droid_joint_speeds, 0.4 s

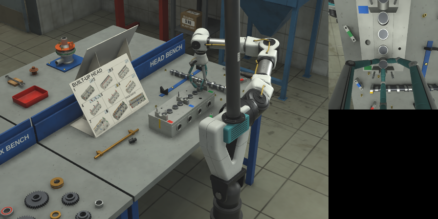R joints 127 68 -122 97 101 -87 50, 567 -488 111, -1 0 -100, 91 -41 0, 26, tips 0 -20 198, 17 10 199, -17 10 199. Torso joints 279. Base. Camera -820 1219 1388, 58 -60 -54, -72 -69 -2

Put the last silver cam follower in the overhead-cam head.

[0.00, 0.00, 0.00, 0.00, 0.00, 0.00, 0.00, 0.84, 0.000, -0.031, 0.008, 0.043, 0.025, 0.015, -0.043, 0.025, 0.015, 0.000, 0.000, 0.000, 0.000]
